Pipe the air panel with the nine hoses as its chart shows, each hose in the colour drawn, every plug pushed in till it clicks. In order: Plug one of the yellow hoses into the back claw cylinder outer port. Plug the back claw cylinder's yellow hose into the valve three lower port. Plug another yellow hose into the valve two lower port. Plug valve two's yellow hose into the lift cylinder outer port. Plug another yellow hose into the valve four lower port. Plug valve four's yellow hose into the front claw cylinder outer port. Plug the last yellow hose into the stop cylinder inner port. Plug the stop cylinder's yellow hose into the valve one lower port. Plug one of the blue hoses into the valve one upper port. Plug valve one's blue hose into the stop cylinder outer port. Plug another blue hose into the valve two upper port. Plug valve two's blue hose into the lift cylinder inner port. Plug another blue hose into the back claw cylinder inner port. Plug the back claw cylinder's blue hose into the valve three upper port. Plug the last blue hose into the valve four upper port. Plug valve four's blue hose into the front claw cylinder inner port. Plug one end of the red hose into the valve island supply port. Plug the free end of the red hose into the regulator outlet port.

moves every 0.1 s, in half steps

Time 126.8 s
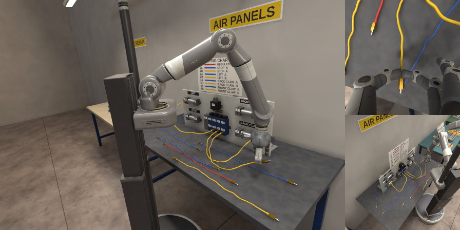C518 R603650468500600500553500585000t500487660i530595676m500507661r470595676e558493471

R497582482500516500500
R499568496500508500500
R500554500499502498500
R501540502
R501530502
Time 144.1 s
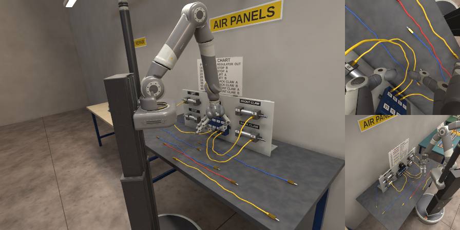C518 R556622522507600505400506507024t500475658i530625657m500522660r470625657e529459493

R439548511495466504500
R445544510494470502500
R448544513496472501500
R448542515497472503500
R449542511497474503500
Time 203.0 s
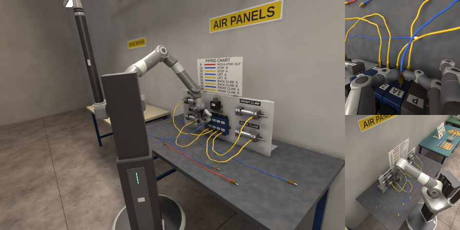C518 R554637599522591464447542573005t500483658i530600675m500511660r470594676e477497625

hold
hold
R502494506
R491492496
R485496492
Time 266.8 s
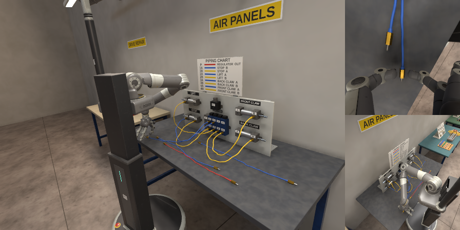C518 R429668631500600500438500421024t500475658i530624657m500523660r470625657e512551604

R500532500e492522502
R500518500e498514499
R499506498
hold
hold
hold
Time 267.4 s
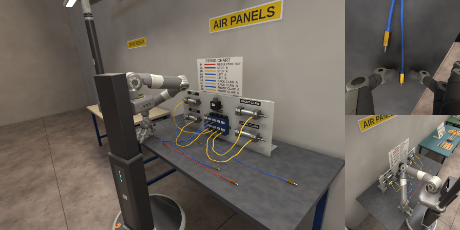C518 R429671631500600500439500421024t500475658i530624657m500523660r470625657e511554604

Rt500504500m500496500
Rm500495500
Rt500504500m500495500
Rt500504500m500495500
Rm500495500
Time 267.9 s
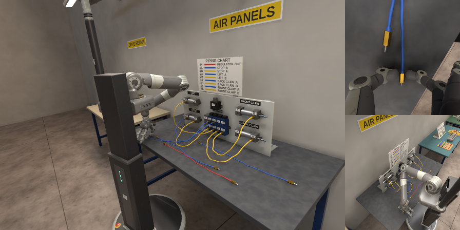C518 R429671631500600500439500421013t500480658i530624657m500516660r470625657e511554604

Rt500504500m500495500
Rt500504500m500495500
Rt500504500m500495500
Rt500500499m500499499
Rt500506495i500498501m500489493r500496503
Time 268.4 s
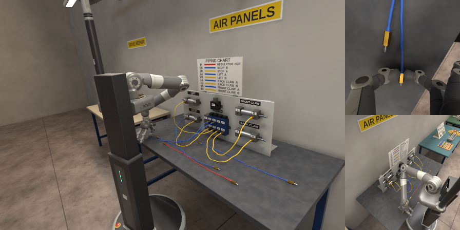C518 R429671631500600500439500421007t500483659i530624657m500513661r470625657e511554604

Rt500512492i500495504m500480486r500493506
Rt500517489i500493506m500473481r500493506
Ri500492506m500474481r500492506
Rt500518489i500492506m500473481r500492506
Ri500492506r500492506
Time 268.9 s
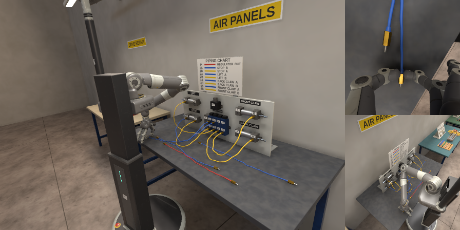C518 R429671631500600500439500421005t500483658i530614666m500512660r470613666e511554604

Ri500492505r500492505
Rt500518488i500492505m500472480r500492505
Ri500492505r500492505
Ri500492505r500492505
hold
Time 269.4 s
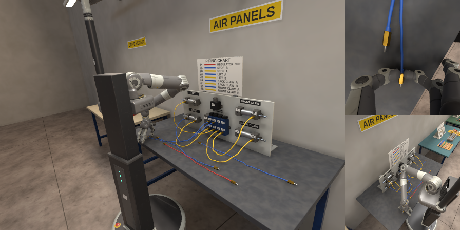C518 R429671630500600500438500421005t500483658i530606671m500512660r470601674e511554604

hold
hold
R501484502i500495503
R501464502
R500450500e508466498
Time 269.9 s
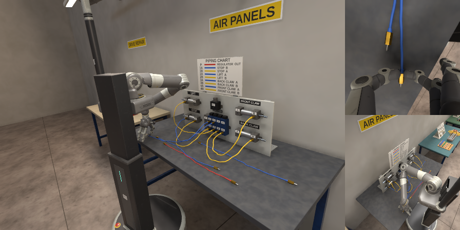C518 R429666631500600500438500421005t500484658i530601674m500512660r470599675e512551605

R504438499500502500500e511464488
R516424497502510501500e527450465
R534412496506520505500e536438438
R560416493507532508500e541404413
R583424491507540510500e535374396
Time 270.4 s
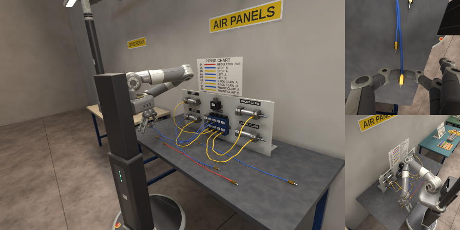C518 R439644630496600505425500434005t500484658i530601674m500512660r470599675e520533591

R595432489508546514500e521360377
R602440487509550516500e506360363
R607440488507556519500e485364363
R605440488507558523500e465374373
R602444491507558523500e465414371
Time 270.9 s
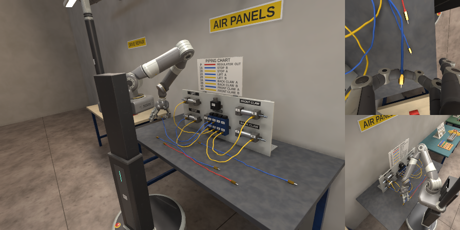C518 R467627626485597517403488480005t500484658i530601674m500512660r470599675e518496556

R597448491507556523500
R601448489505554526500
R605446490503556530500e480526366
R608444494501558533500e483542382
R609444495501556531500e481532414
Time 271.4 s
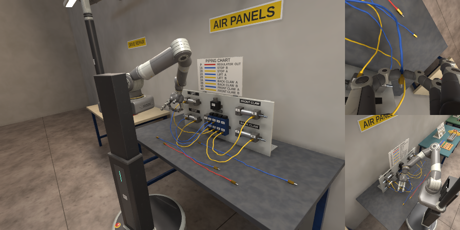C518 R495611624473591532413463532004t500484658i530601674m500512660r470599675e511495520

R610446497499550532500e488528443
R609448502497546532500e496530464
R608454506498540528500
R601462510497534524500
R573484516497526520500
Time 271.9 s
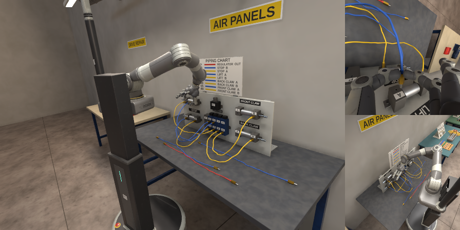C518 R524598625465584542443445562005t500484658i530601674m500512660r470599675e510502512

R541514526498518515500
R514530527498510509500
R497532524
R492522515500502500500
R495508506
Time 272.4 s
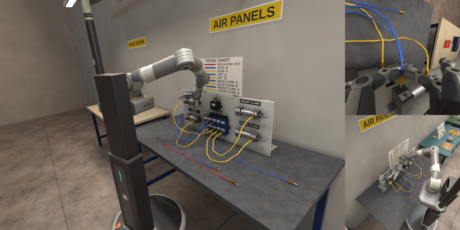C518 R526604631463582544451443566005t500484658i530601674m500512660r470599675e515508518

hold
R500500500
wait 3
R500500500
R501502502
R504502505
R507502508
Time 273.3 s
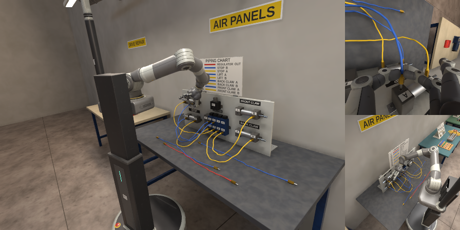C518 R526605631463582544451443566005t500484658i530601674m500512660r470599675e516508518

R509502508
R508502506
R506500505
R506498505
R505498503
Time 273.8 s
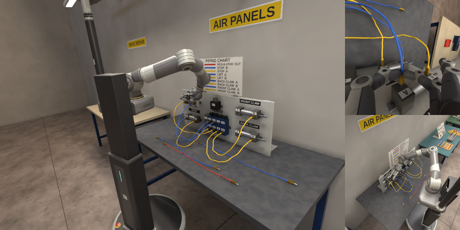C518 R528605633463582544451443566005t500484658i530601674m500512660r470599675e517509520

R505500503
R507500504
R509498504
R512498505t500517489m500472478
R512500507
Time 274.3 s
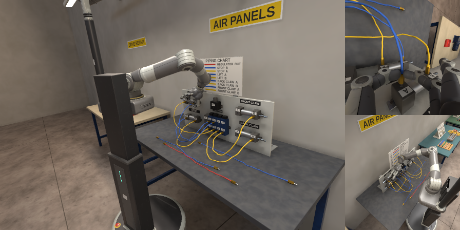C518 R529605634463582544451443566004t500484658i530601674m500512660r470599675e517509521

hold
R507498502
hold
hold
hold
R504500501t500510494m500483489
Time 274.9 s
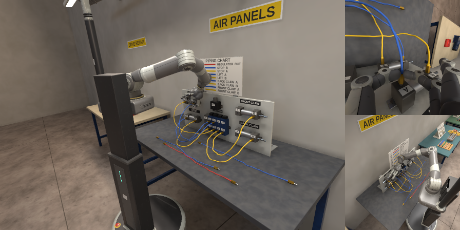C518 R530605634463582544451443566005t500484658i530601674m500512660r470599675e517510522

R502500499t500501499m500498499
Rt500499500m500501500
R498500499t500497500m500503500
R491502496501502498500t500496500m500504500
R481506493503502497500t500496500m500504500e494506479
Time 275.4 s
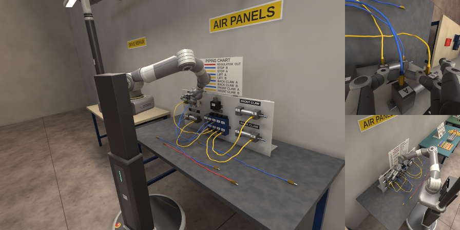C518 R529606634464582545451443566011t500480658i530601674m500515661r470599675e517509521

R478506490503502497500t500497500i500502499m500504500r500502499
R480506489t500499500i500512492r500513492
R488504493501502498500t500501500i500518488r500515491
Ri500517488r500514490
Ri500512490r500511491
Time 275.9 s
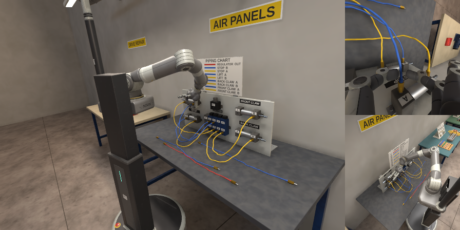C518 R525607632466582546451443566015t500480658i530619662m500518661r470614666e515509516

Ri500506494r500509492
Ri500505496r500512490
Ri500508493
Ri500505496
Ri500504496r500502498
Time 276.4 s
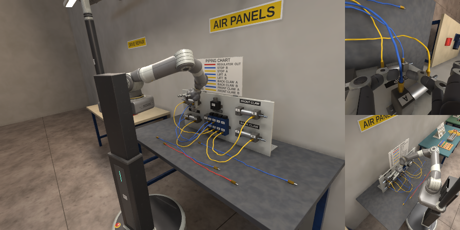C518 R525607632466582546451443566015t500480658i530624658m500518661r470625657e515509516

Ri500501499
hold
Rr500501499
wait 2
Rt500505500m500494500
hold
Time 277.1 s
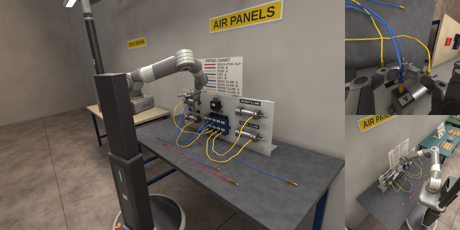C518 R525607632466582546451443566010t500482658i530625657m500516661r470625657e515509516

Rt500505500
Rt500504499m500494499
Rt500504499m500494499
Rt500504499
Rt500500499m500494499
Rt500504497i500499501m500493496r500499501
Rt500511493i500495504m500483489r500494505
R500502500t500517489i500493506m500475481r500493506
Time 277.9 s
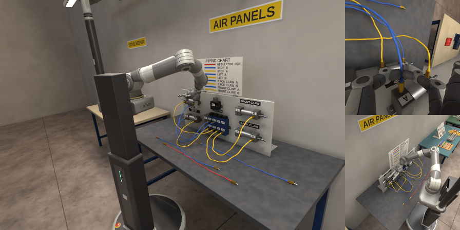C518 R525607632466582546451443566000t500485658i530623658m500509660r470623658e515509516

Rt500517489i500493506m500474481r500493506
R500500500t500516490i500492506r500492506
R502498501i500492506r500492506
R506498505i500492506r500492506
R509500508t500516490i500492505r500492505
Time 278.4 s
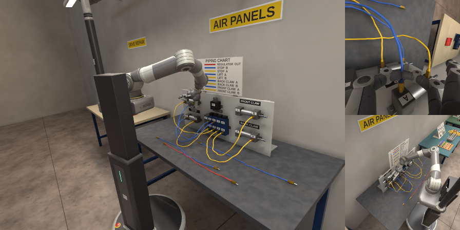C518 R525607632466582546451442566000t500488657i530612667m500506658r470612668e515509517

R510500507i500492505m500476483r500492505
R515498508
R517498510i500494503r500494503
R517498510
R520498511i500496502r500495502
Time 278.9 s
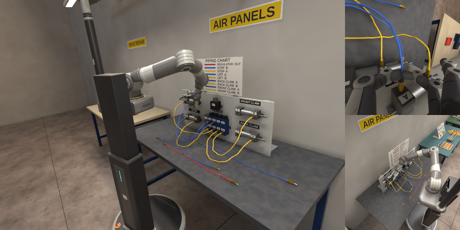C518 R526607633466582546451443566000t500488657i530601674m500506659r470601674e516510518

R520498513i500495502r500495502
R520500513r500495502
Ri500496502
Ri500497501
hold
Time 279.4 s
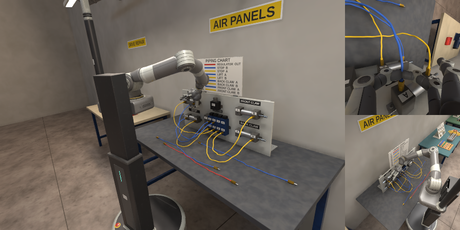C518 R527607634466582546451442566000t500488657i530596676m500506659r470595676e516510519

hold
R512500507t500513491i500503499m500479485r500502499
R507500504t500503496i500514493m500493493r500513493
R502500501t500491501i500519489m500510500r500522487
R502498499t500488501i500521487m500516501r500521487
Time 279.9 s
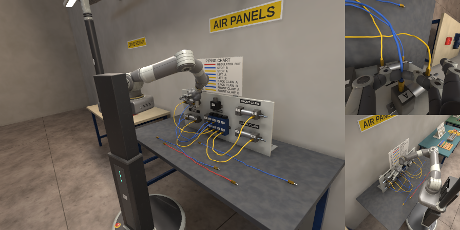C518 R527607633466582546451443566001t500485657i530606671m500509658r470607670e516510518

R506488492t500488502i500518487m500516502r500515489
R508476485t500492501i500512490m500510502r500510492
R511466474496502501500t500497500m500503501
R509466460494506502500r500504497
R499478440493510504500m500499500
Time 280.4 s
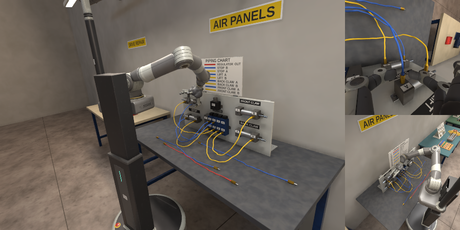C518 R529600627467583545453444568025t500475658i530624657m500523660r470624657e512504514

R487492418489514505500e460470449
R475506401485520504500e451466446
R468518391483524505500
R466524389481526506500
R466524389479528506500
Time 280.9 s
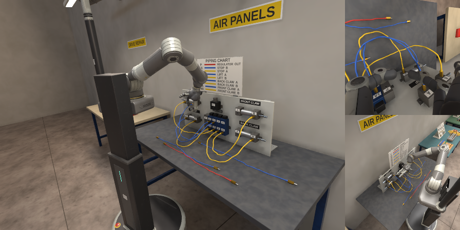C518 R523603600472587540471453583025t500475658i530624657m500523660r470625657e497493499

R465524387477532507500
R467526385477534507500
R475528384476534505500e443440498
R485530384476536505500e455426532
R500534385478538502500e472424556
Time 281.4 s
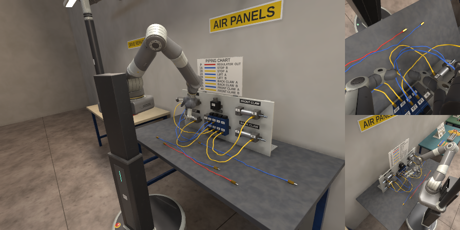C518 R515611567479593529504471596025t500475658i530624657m500523660r470625657e481476497

R511536386477538500500e491438563
R519536384477538500500e501462548
R523534385479540500500e504486522
R523536385480540497500
R523538385480538497500
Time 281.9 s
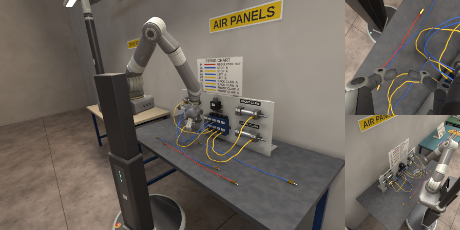C518 R520621535488598518541489591025t500475658i530624657m500523660r470625657e480469505

R523538385482536497500
R525538386484534494500
R523540387484534494500
R523540387486532494500
R523546391488528493500
